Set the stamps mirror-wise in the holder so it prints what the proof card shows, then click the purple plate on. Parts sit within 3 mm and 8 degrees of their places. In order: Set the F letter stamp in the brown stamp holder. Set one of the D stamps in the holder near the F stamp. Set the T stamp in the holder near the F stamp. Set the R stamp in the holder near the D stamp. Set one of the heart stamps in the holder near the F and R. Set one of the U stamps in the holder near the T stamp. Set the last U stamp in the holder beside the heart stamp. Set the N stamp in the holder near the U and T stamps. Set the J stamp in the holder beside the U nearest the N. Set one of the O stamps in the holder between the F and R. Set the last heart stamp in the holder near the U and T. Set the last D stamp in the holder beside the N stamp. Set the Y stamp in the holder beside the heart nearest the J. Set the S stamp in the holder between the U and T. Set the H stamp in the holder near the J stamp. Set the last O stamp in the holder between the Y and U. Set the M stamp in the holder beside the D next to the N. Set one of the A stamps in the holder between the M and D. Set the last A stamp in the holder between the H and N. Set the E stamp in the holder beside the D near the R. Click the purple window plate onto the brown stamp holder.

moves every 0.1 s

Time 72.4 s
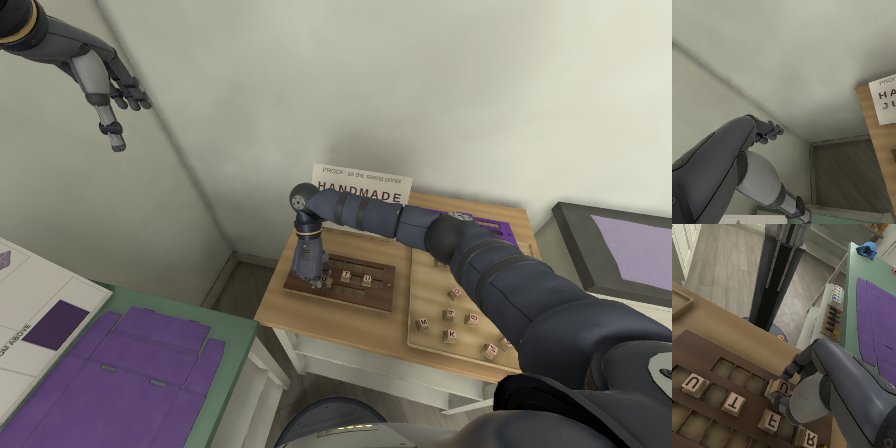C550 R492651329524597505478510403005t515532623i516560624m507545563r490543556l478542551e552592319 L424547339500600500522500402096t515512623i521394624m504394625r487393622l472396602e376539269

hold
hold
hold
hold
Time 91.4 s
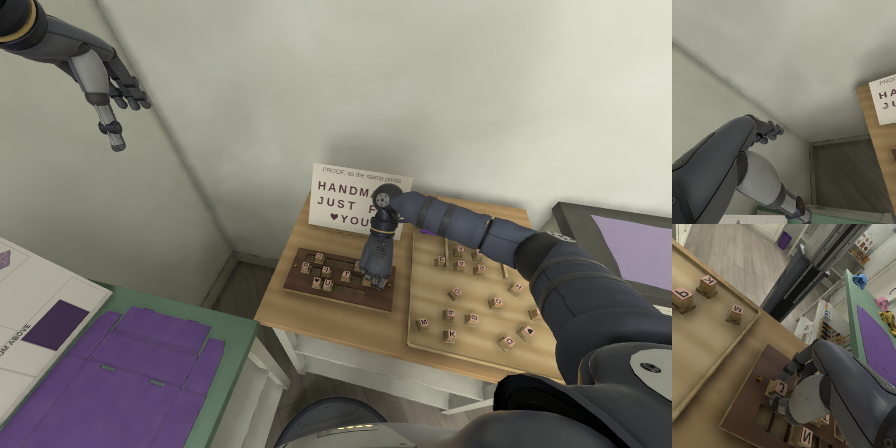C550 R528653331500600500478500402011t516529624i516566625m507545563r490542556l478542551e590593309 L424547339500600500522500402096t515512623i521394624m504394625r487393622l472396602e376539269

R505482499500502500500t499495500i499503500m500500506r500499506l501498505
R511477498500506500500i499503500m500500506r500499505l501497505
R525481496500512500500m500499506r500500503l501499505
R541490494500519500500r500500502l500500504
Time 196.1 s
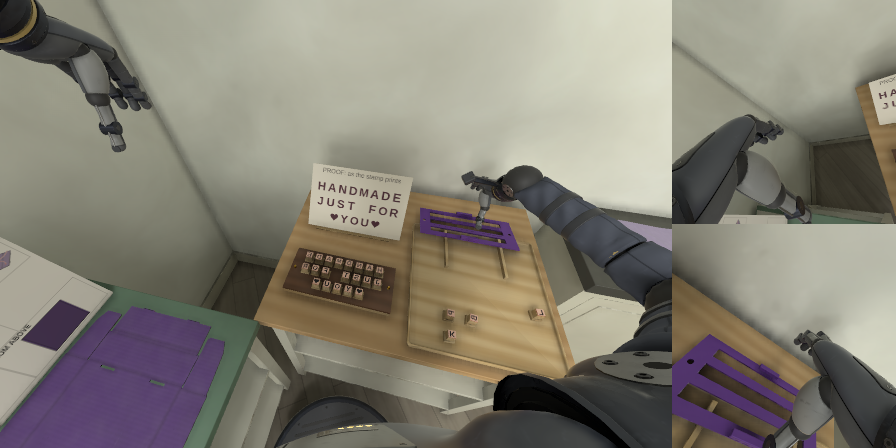C550 R603641384500600500526500596096t515464607i521630607m504630608r487630605l468621588e621584283 L425547339500600500522500402096t515512623i521394624m504394625r487393622l472396602e376539269

R500505501498499500500t500504503i500497502m500499501
R500511502496499501500t500502502i500497502m500497502r500498502
R499520504494499502500t500505504i500495503m500497501l500501500
R498528504492498502500t500499500i500501500m500499500
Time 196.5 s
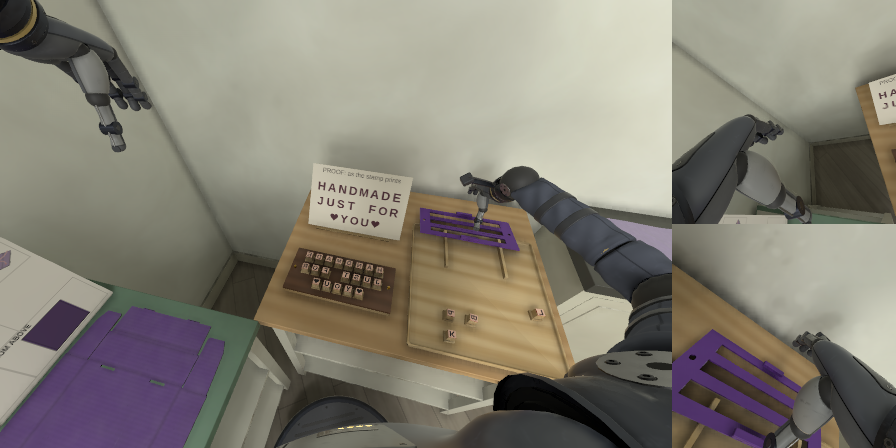C550 R603646384498600495525506597096t515468610i521626610m504627611r487628607l470623586e618587286 L425547339500600500522500402096t515512623i521394624m504394625r487393622l472396602e376539269

R498533502493498502500t500505503i500498502m500498501
R499532499496499501500t500498498i500501499m500501500
R499526497498500500500
R500518496t500497498m500501500
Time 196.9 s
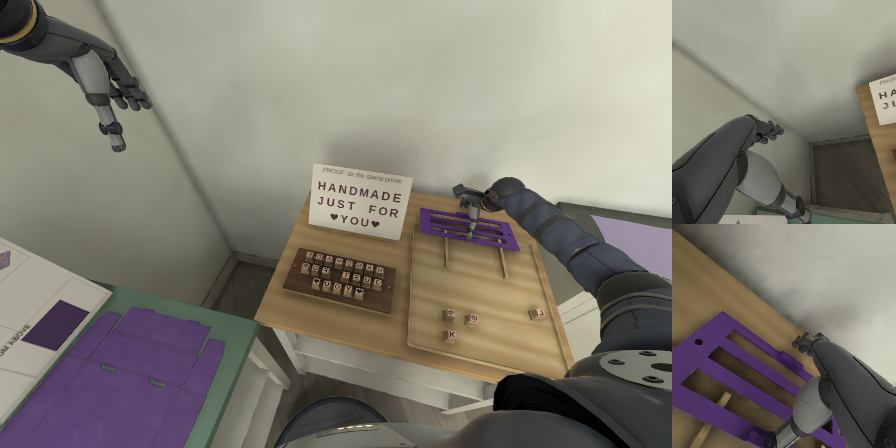C550 R603659384496599487523514596096t515468610i521626610m504627611r487628607l470623586e612592289 L424547339500600500522500402096t515512623i521394624m504394625r487393622l472396602e376538269

R499510497
R500505499
hold
hold
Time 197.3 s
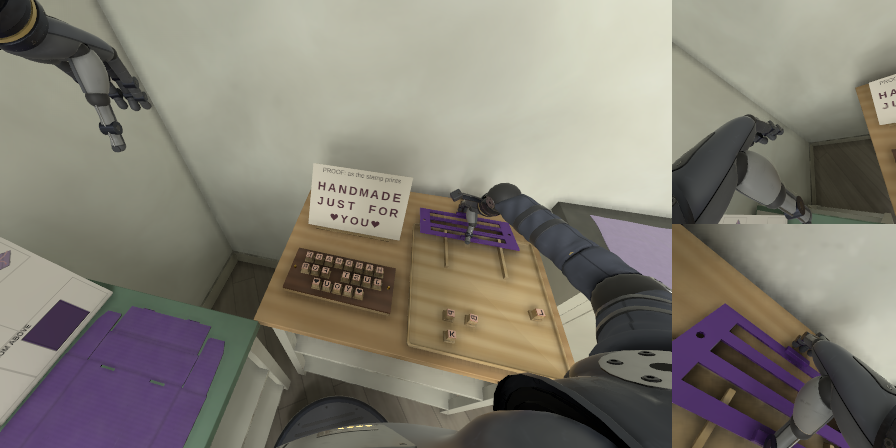C550 R603662383497599487523514596096t515467609i521626610m504627611r487628607l470623586e612593289 L424547339500600500522500402096t515512623i521394624m504394625r487393622l472396602e376539269

Ri500497503m500496503r500495504l501496504
Ri500496503m500495504r500494504l501495505
Ri500496504m500495504r500494504l501496504
Ri500496504m500495504r500495504l501498503
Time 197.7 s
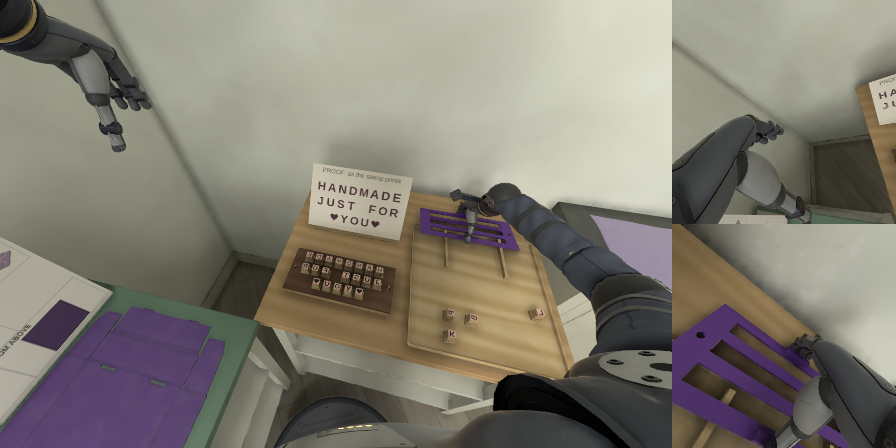C550 R602662383497599487523514596096t515466609i521622614m504622615r487622612l471618591e612593289 L424547339500600500522500402096t515512623i521394624m504394625r487393622l472396602e376539269

Ri500496503m500495503r500496503l501498503
Ri500493504m500495503r500496503l501496504
Ri500498501m500495503r500495503l500495504
Rm500495503r500495503l500495504
Rm500495503r500501500l500495504
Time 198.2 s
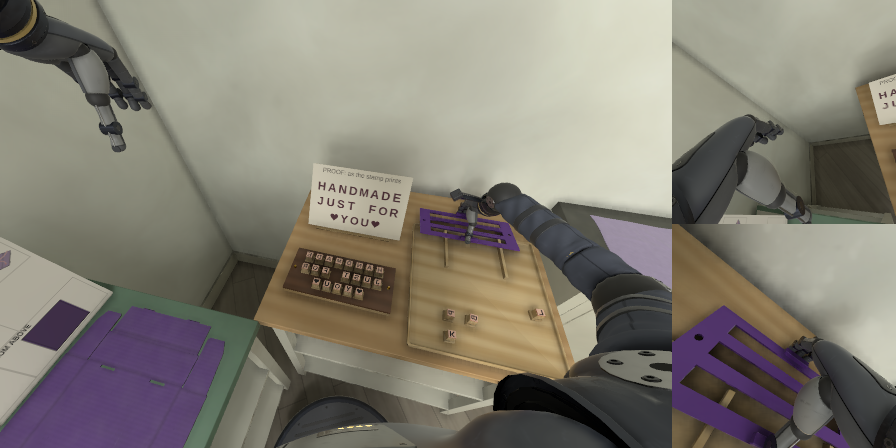C550 R603662384497599488523513596096t515466609i521618616m504618619r487616616l472612596e612593289 L425547339500600500522500402096t515512623i521394624m504394625r487393622l472396602e376539269

Rm500495504r500501499l500495504
R500502499m500494503l500495504
Rm500493504l500495503
Rm500492504l500494504
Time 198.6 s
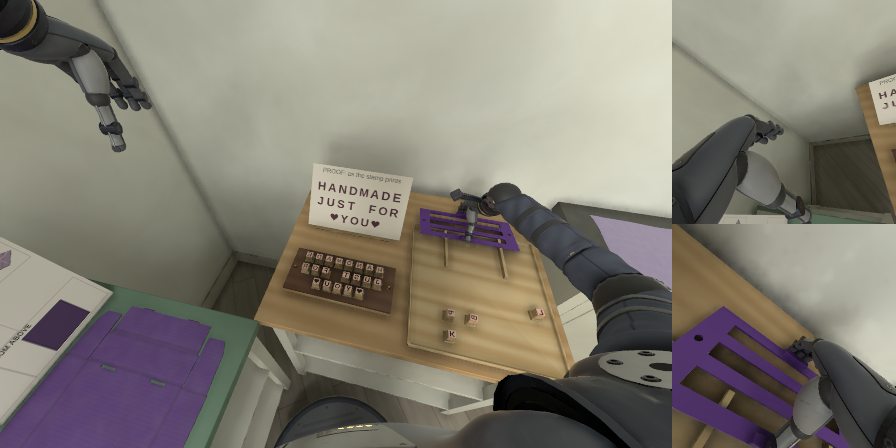C550 R603661384497599488523512596096t515466609i521618616m504617621r487617615l472606601e612593289 L425547339500600500522500402096t515512623i521394624m504394625r487393622l472396602e376539269

Rm500494502r500501500
Rt500508505i500495502r501500500l500504497
Rt500516509i500490504m500491501r500498501
Rt500516509i500490504m500490501r500497501
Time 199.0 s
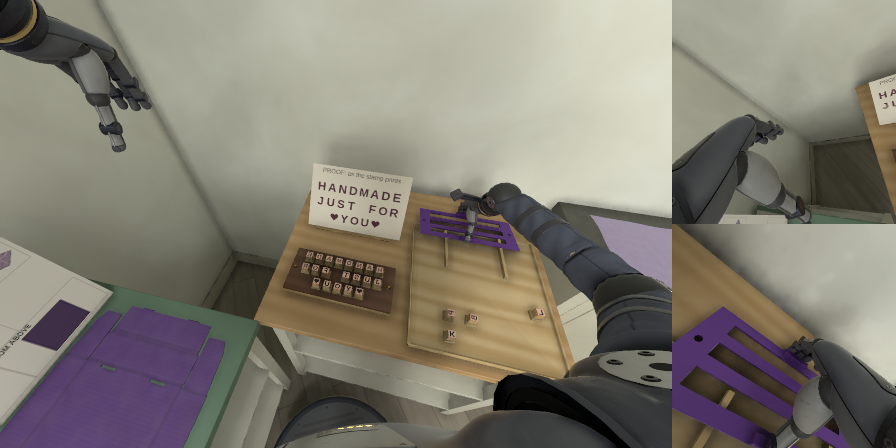C550 R603661384497599488523512596096t516469612i521616617m504616621r488617615l472604602e612593289 L425547339500600500522500402096t515512623i521394624m504394625r487393622l472396602e376539269

Rt500510505i500493503m500491502r500499501
Rt498504501i500489504m500488503r500497501
Rt496503500i500487505m501486503r500495502
Ri500486506m501485504r500494502
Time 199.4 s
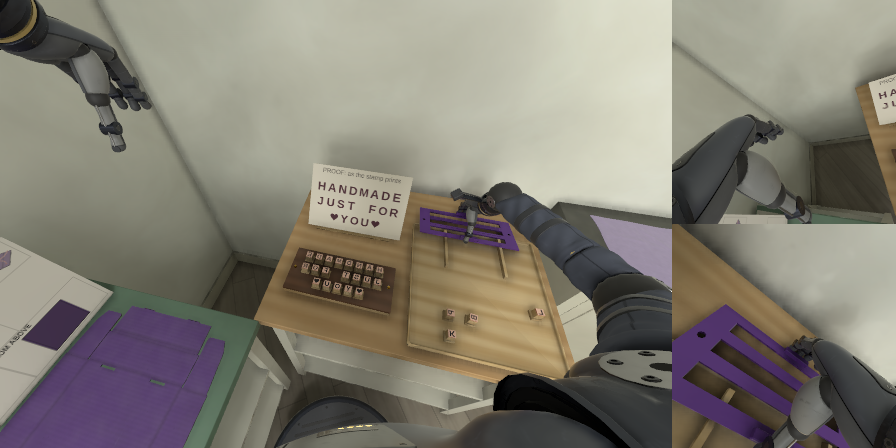C550 R603661384497599487523513596096t518476616i521619616m504618620r488619614l473605602e612593289 L425547339500600500522500402096t515512623i521394624m504394625r487393622l472396602e376539269

R500502500
R500497500t495504501i500485506m501484503r501495502
R500489499
R500476499t494505502i500483506m501483503r501494502
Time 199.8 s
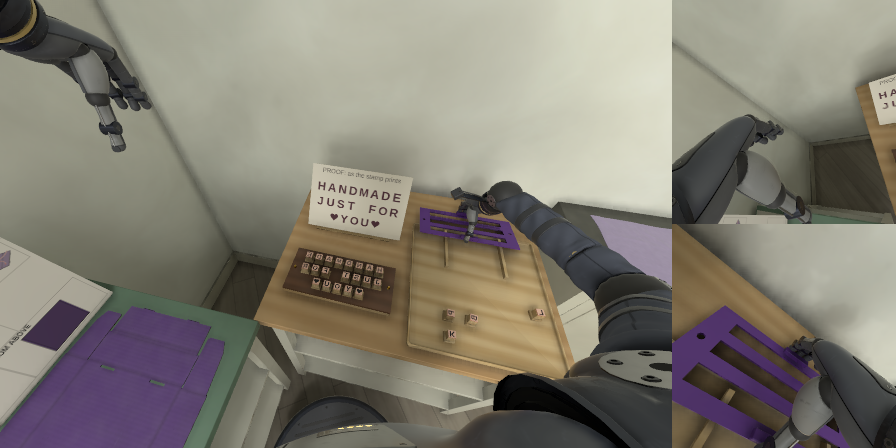C550 R602660383497599487523513596096t517476616i521619616m504618620r488619614l473605602e613592288 L424547339500600500522500402096t515512623i521394624m504394625r487393622l472396602e376538269

R499467496
R496471487501500500500t494506502i500482506m500482504
R494480476502500500500e522481480
R492490464502500500500t494506502i500481507m500481504r500493503e526476473
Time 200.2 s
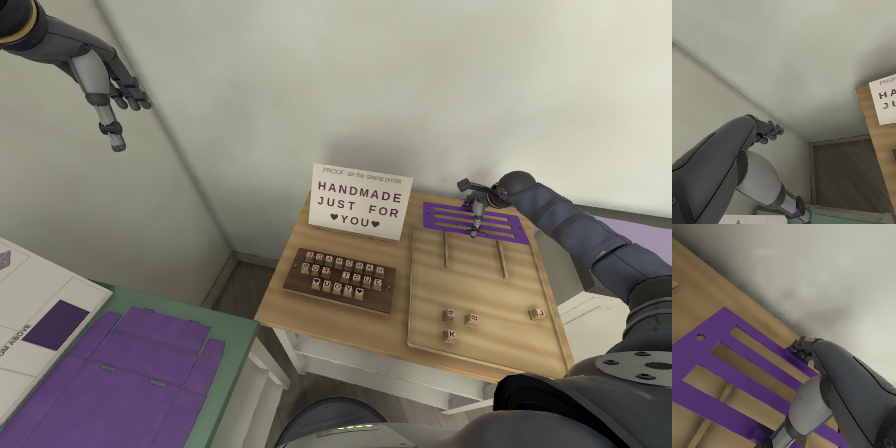C550 R601648378497599489523512597096t516476617i521618616m504618620r488619614l473605602e620586283 L425547339500600500522500402096t515512623i521394624m504394625r487393622l472396602e376538269

R488497454502500499500
R480500450503500499500
R472499450503500500500
R462499453502500500500
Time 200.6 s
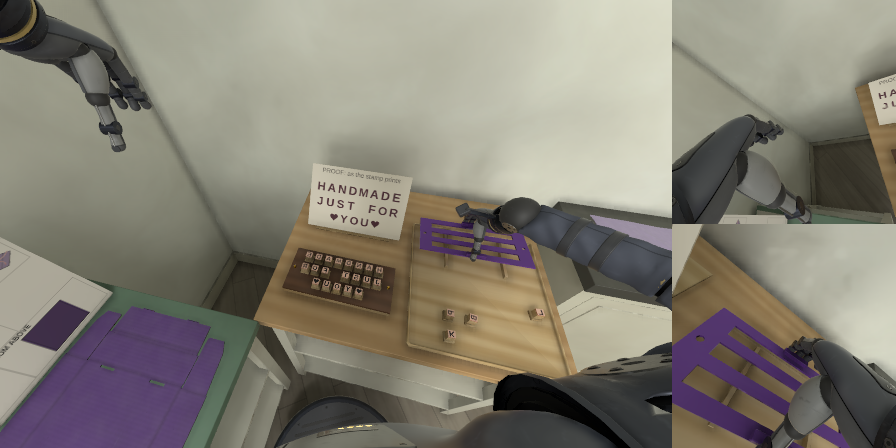C550 R593648358498600493524507597096t516475617i521618617m504617621r488618615l473605602e630573271 L424547339500600500522500402096t515512623i521394624m504394625r487393622l472396602e376539269

R454500455502500500500i500481506m501481503r501492503
R449500457502500500500
R446500458502500500500
R446500459503500499500
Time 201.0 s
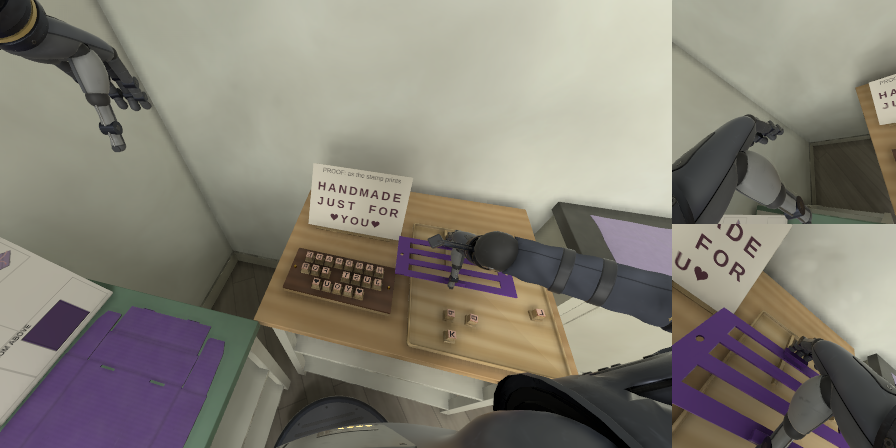C550 R572647338499600497524503597096t516475617i521617617m504617621r488618615l473605601e629577268 L424547339500600500522500402096t515512623i521394624m504394625r487393622l472396602e376538269

R447500462503500499500
R449500472502499499500
R451500484502499500500e468548507
R455500496501500500500
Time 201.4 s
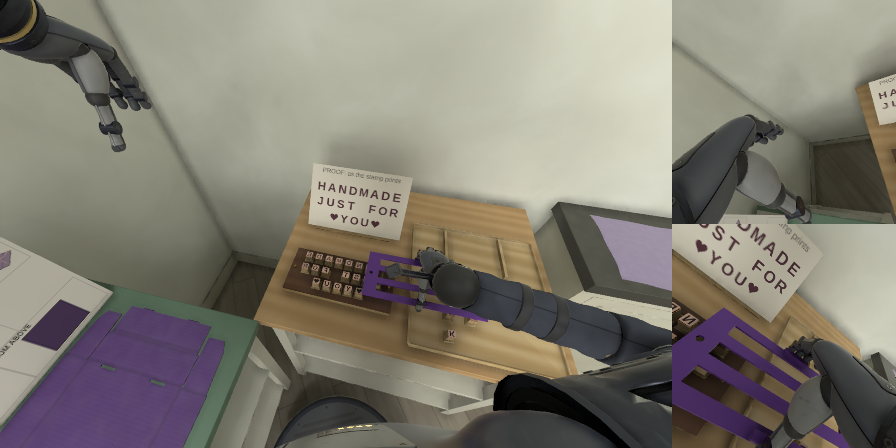C550 R550647326500600502524498597096t516475617i521617617m504617621r488618615l473605601e619598268 L424547339500600500522500402096t515512623i521394624m504394625r487393622l472396602e376538269

R458500505501500500500
R458500509
R458500509t495508502m501480504
R459500509
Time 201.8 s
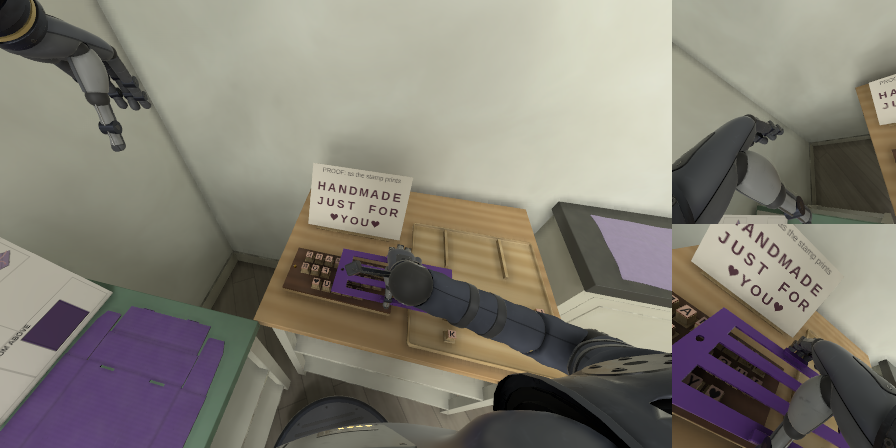C550 R531647329500600503524497597096t516475617i521617617m504617621r488618615l473605601e600614275 L425547339500600500522500402096t515512623i521394624m504394625r487393622l472396602e376538269

R459500510e459517520
R459500510e459513520
R460499510e459511518
R462500509e460508515
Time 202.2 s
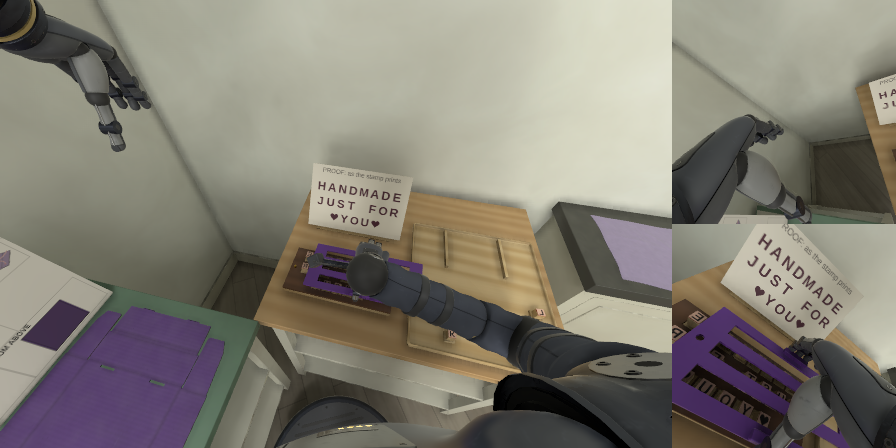C550 R514647333500600503524497597096t517475617i521618617m504617621r488618615l473605601e582620283 L425547339500600500522500402096t515512623i521394624m504394625r487393622l472396602e376538269

R465500509e464505513
R473503506
R482505504
R491506502
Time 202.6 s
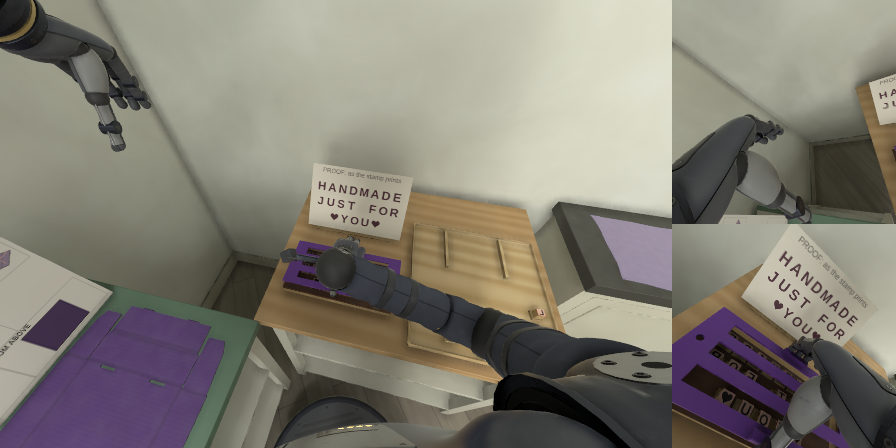C550 R502649336501600503524497597096t517475617i521618617m504617621r488618615l473606601e571622287 L425547339500600500522500402096t515512623i521394624m504394625r487393622l472396602e376538269

R498504501
hold
hold
hold
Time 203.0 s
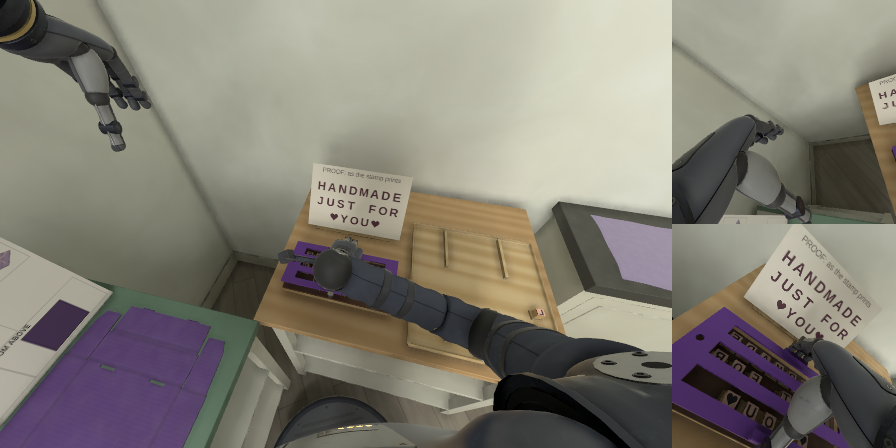C550 R501650336500600503523497597096t517475617i521618617m504617621r488618615l472606601e570622286 L425547339500600500522500402096t515512623i521394624m504394625r487393622l472396602e376538269

R500503499501500501500
R500506498502500501500
R501507498502500501500t495508502m500481503r501491504
R501505500
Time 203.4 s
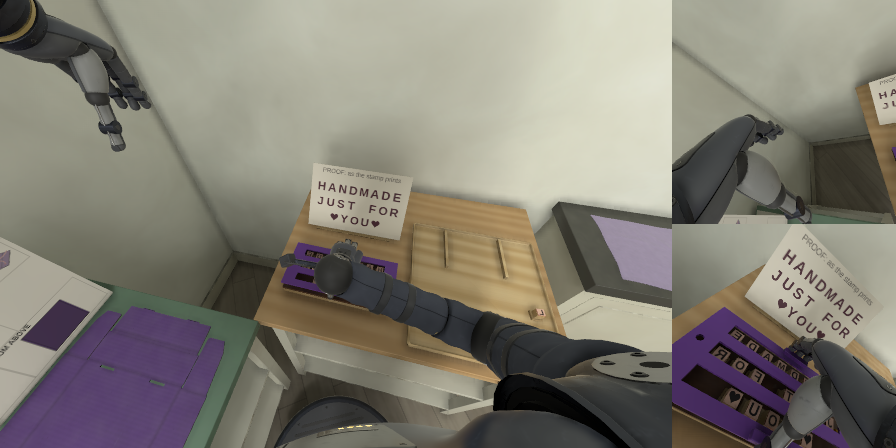C550 R501652336499600505524496597096t517475617i521618617m504617621r488618615l472606601e571623285 L424547339500600500522500402096t515512623i521394624m504394625r487393622l472396602e376538269

R500506500
R500507500
R500507500t494508502i500480506r501490504
R500507500
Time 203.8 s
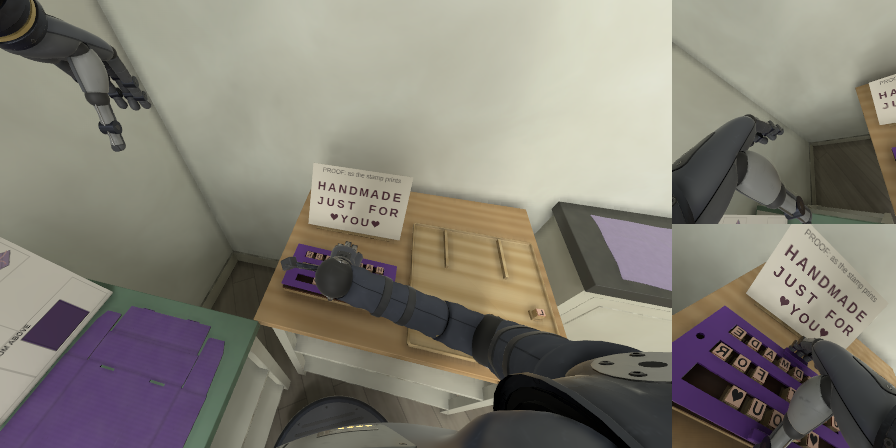C550 R501655336499600505524496597096t518475617i521618617m504617621r488617616l472606601e571623284 L424547339500600500522500402096t515512623i521394624m504394625r487393622l472396602e376538269

R500506500
R500505499
hold
hold
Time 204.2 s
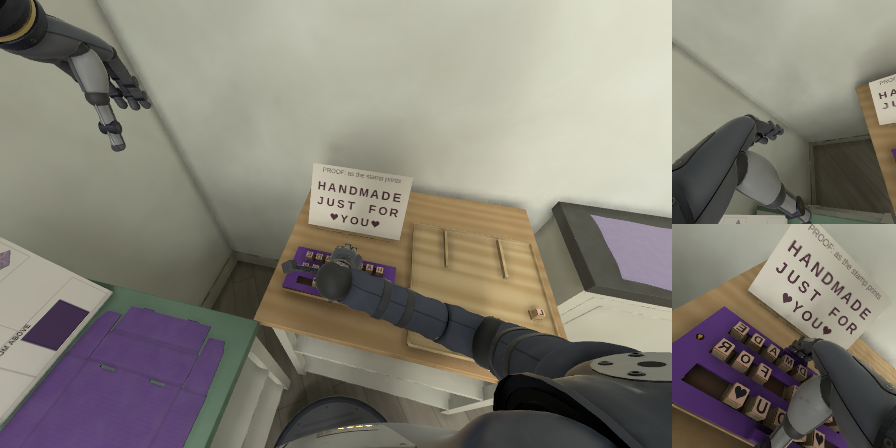C550 R501657336499600505523495597096t518475617i522618617m504617621r489617616l472606601e572623283 L424547339500600500522500402096t515512623i521394624m504394625r487393622l472396602e376538269

hold
R500501500
R500504500
R500506500
R500509500
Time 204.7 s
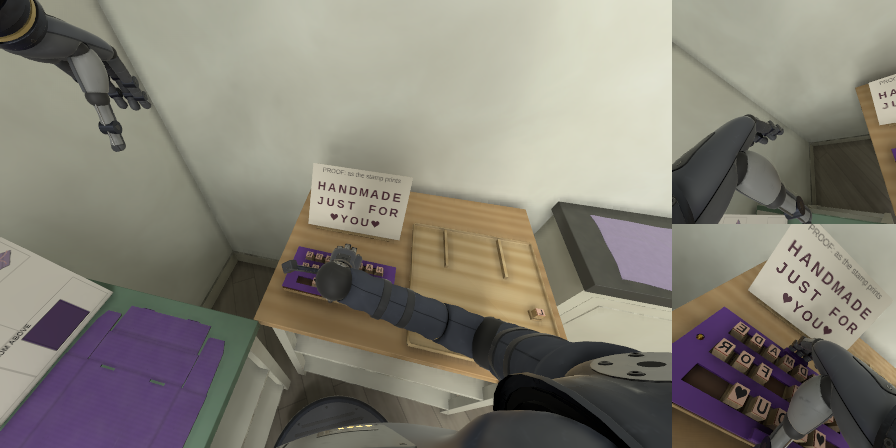C550 R501658337498600505523495597096t518475617i521618617m504617621r489618616l472607601e571624283 L425547339500600500522500402096t515512623i521394624m504394625r487393622l472396602e376538269

R500512500
R501514501
R501517501t499518506i499486505m500487502r499495502
R501519501
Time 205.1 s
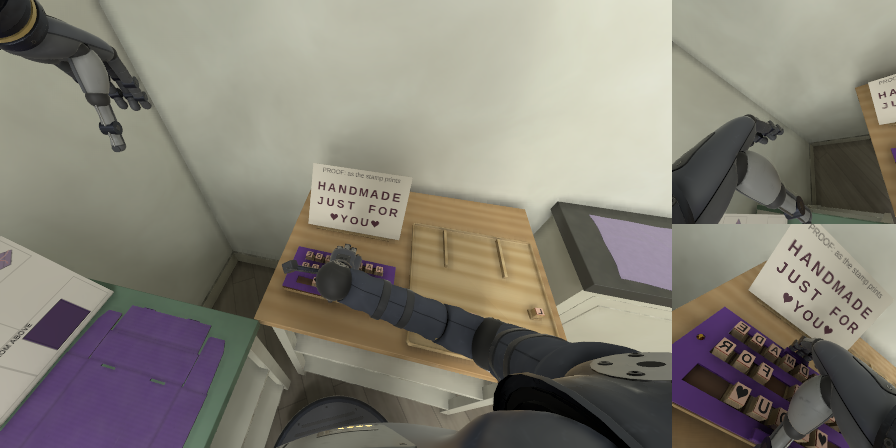C550 R500658337498600506523495597096t517476617i521618616m504618620r488618615l472607601e571624284 L424547339500600500522500402096t515512623i521394624m504394625r487393622l472396602e376539270

R501519501
R501520502
R502521502
R502521502
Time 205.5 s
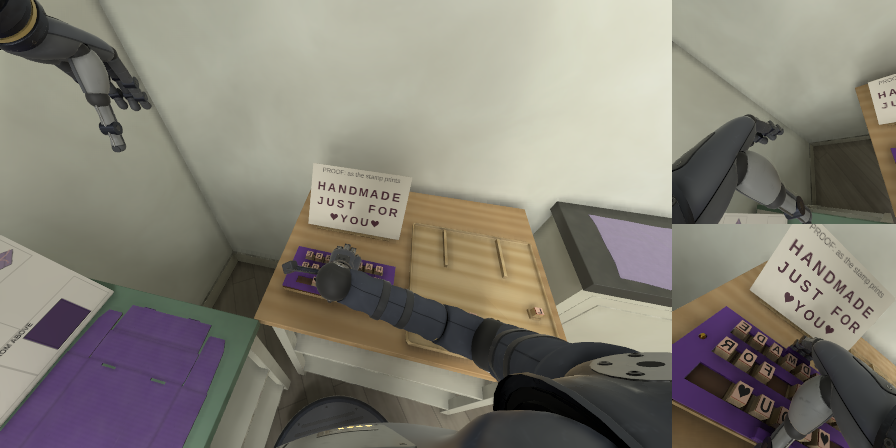C550 R500659338497600506523495597096t517476617i520620615m503619619r487619615l472607601e571624284 L424547339500600501522501402096t515512623i521394624m504394625r487393622l472396602e376539271

R502521502
hold
Rm501486504r501494502
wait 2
R502518502r500495502
R502516502
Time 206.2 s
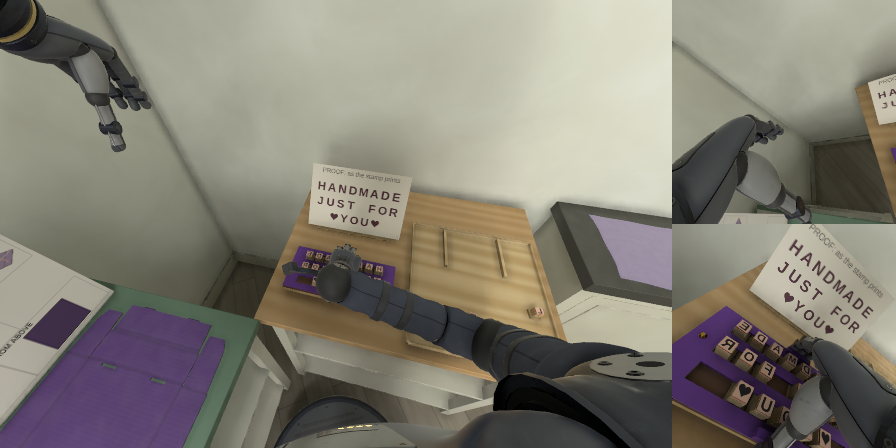C550 R500659338498600507523494597096t517476617i520620615m503619619r487620614l472607600e571624284 L424547339500600501522500402096t515512623i521394624m504394625r487393622l472396602e376539271

R502513502
R502510502
R502507502
R502505501
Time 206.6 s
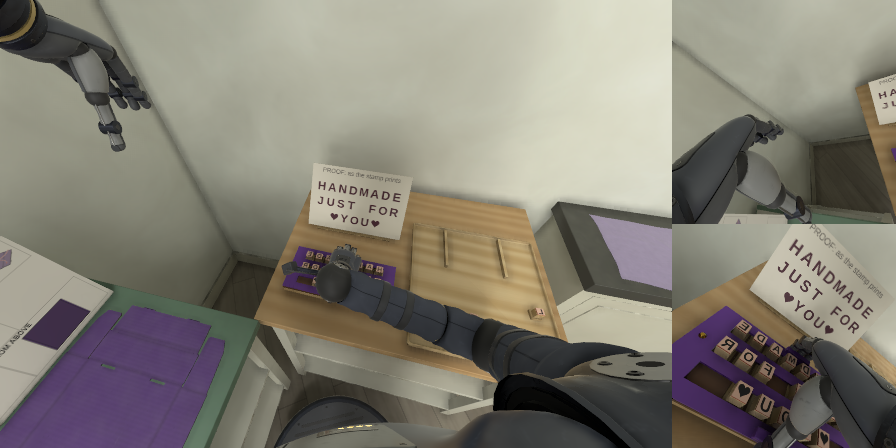C550 R500659337498600506523495597096t518476617i520620615m503619619r487620614l472607600e571624283 L424547339500600500522500402096t515512623i521394624m504394625r487393622l472396602e376538270

R502502501
R502499501
R501497501
R501495501
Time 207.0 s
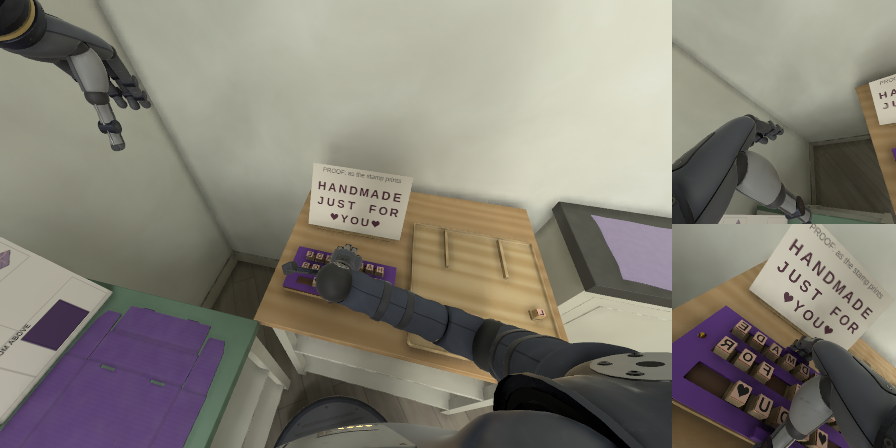C550 R501658336499600505523495597096t518476617i520620615m503619619r487619614l472607600e572624282 L425547339500600500522500402096t515512623i521394624m504394625r487393622l472396602e376538269

R500494500
hold
hold
hold
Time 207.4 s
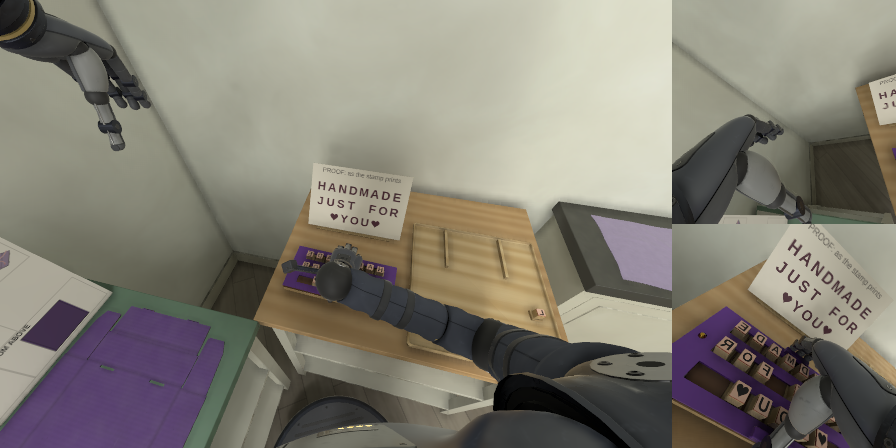C550 R501657336499600505524496597096t519476617i520619616m503619620r487619614l472607600e571624282 L425547339500600500522500402096t515512623i521394624m504394625r487393622l472396602e376538269

Rt496517506r501497501
hold
R500500499t499509504i500493503m501493502r500498501l500501500
R500501499t501500500i499500500m500499500r499500500
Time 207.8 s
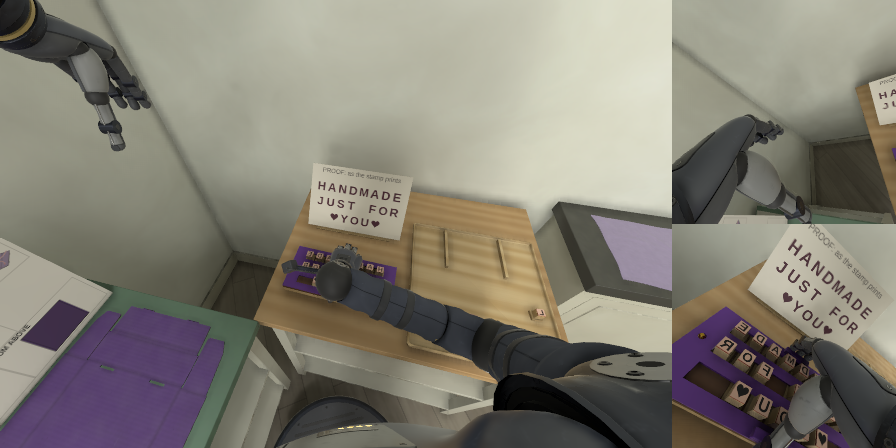C550 R501658336498600505524496597096t519475617i520620615m503619620r487619614l472607600e571624282 L425547339500600500522500402096t515512623i521394624m504394625r487393622l472396602e376538269

R500498499t499499499i500502499m500501499r500501499l500501499
R501492500t499498498i500502498m500502498r500503498l500503498
R501485499t502496497i500503497m500503497r500504497l500504497
R500480498t498493495i500507493m500509492r500508494l500509493
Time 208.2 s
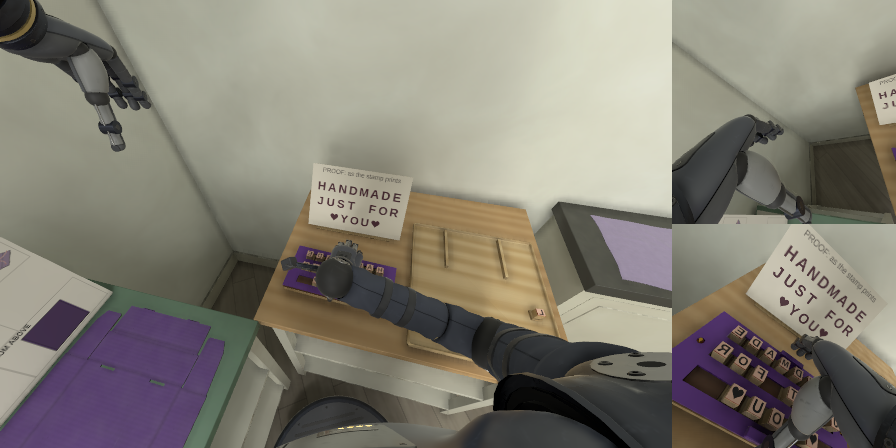C550 R501653336499600505524495597096t519472614i520623613m503622617r487623612l472610598e571624283 L425547339500600500522500402096t515512623i521394624m504394625r487393622l472396602e376538269

R499473494t498494495i501505496m501507493r500505495l499511489
R497465489t497496496i501502499m501503496
R495462483t498499498e489497510
R493463476t499500500l499504496e476508493
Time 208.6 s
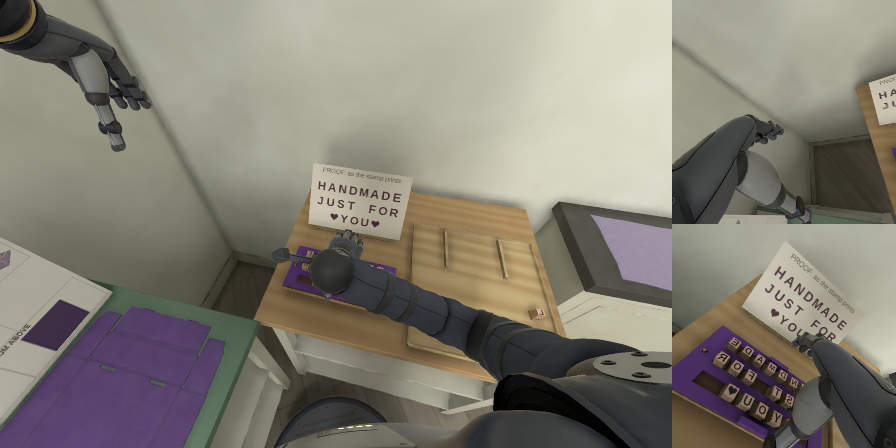C550 R499638331499600506524495597096t516467609i521627610m504627611r487627607l471619590e568623286 L424547339500600500522500402096t515512623i521394624m504394625r487393622l472396602e376538269

R491466471500499500500e450526451
R491472467e437529428
R494479467500501499500t499500500e446516436
R496487474500501498500e465505457
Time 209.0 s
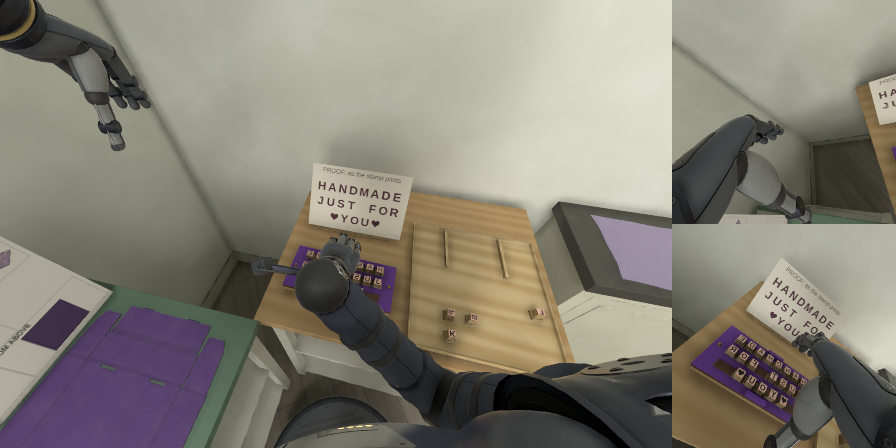C550 R496626318498600506523495597096t515467610i521626610m504627611r487627607l470622587e546632264 L425547339500600500522500402096t515512623i521394624m504394625r487393622l472396602e377538269

R497494484e481501475
R499499493
hold
hold
